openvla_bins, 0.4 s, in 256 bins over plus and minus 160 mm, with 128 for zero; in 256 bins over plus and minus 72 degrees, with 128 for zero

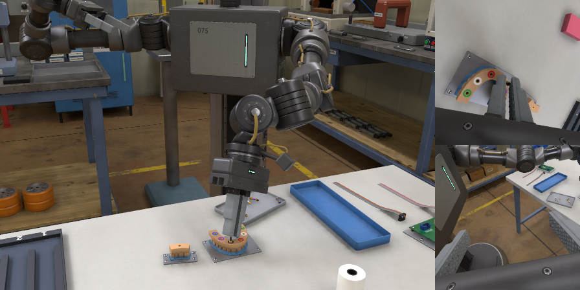R -271 -316 1179, 89 46 -2, -15 26 -95, 110. L 26 151 784, -17 98 -12, -70 -20 -68, 6. Camera 480, 0 -93 -37

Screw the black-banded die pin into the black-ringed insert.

128 128 128 128 128 128 255 128 128 128 113 211 118 7
